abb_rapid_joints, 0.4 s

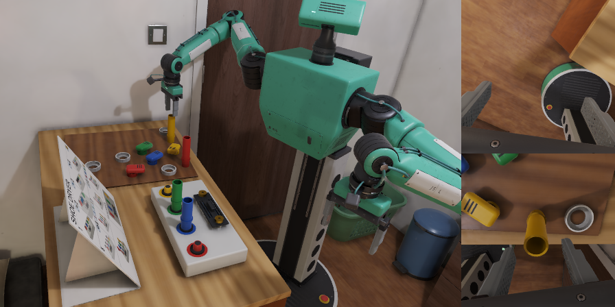R joints 67 127 -88 131 90 -70 14, 207 -577 161, -2 0 -100, -18 -98 0, 56. L joints 59 72 -42 121 92 -111 45, 453 397 281, 0 0 -100, 0 -100 0, 110. Torso joints 676. Base. Camera 1152 627 833, -65 -58 -49, -70 70 11
T_ROB_R: MoveAbsJ [67.1,126.7,-88.0,130.6,90.0,-69.8,14.2], vmax, fine, tool0;
T_ROB_R: g_MoveTo 56.3;
T_ROB_L: MoveAbsJ [59.5,72.4,-42.3,120.8,91.6,-110.5,44.9], vmax, fine, tool0;
T_ROB_L: g_MoveTo 110.0;
Set_torso [676.4];
Set_base [0.0,0.0,0.0];

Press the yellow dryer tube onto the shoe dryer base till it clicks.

T_ROB_R: MoveAbsJ [66.2,124.9,-91.4,130.1,87.1,-66.4,15.7], vmax, fine, tool0;
T_ROB_L: MoveAbsJ [59.5,72.3,-42.3,120.8,91.6,-110.6,44.9], vmax, fine, tool0;
